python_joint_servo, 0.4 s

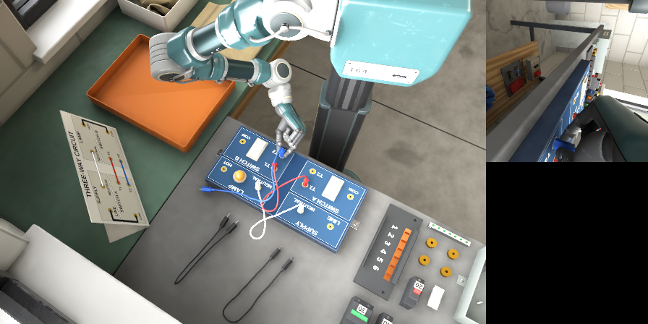R joints 2 56 -118 110 93 77 -132, 92 -153 47, 79 -23 -57, 24 97 -6, 0, tips 14 37 123, 16 58 126, 7 45 63, -10 43 55, -22 42 50. Torso joints 883. Base. Camera 634 -103 1113, -41 -13 -90, -21 98 -5
arm.servo_j([0.043, 0.975, -2.058, 1.920, 1.620, 1.341, -2.297])
arm.gripper.move(0.000)
arm.move_thumb(0.014, 0.037, 0.123)
arm.move_index(0.016, 0.058, 0.126)
arm.move_middle(0.007, 0.045, 0.063)
arm.move_ring(-0.010, 0.043, 0.055)
arm.move_little(-0.022, 0.042, 0.050)
torso.move(0.883)
base.move(0.000, 0.000, 0.000)

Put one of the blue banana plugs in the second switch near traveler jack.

arm.servo_j([0.043, 0.980, -2.056, 1.927, 1.630, 1.334, -2.305])
arm.move_thumb(0.019, 0.064, 0.111)
arm.move_index(0.022, 0.025, 0.110)
arm.move_ring(-0.010, 0.043, 0.056)
arm.move_little(-0.022, 0.041, 0.050)
torso.move(0.882)
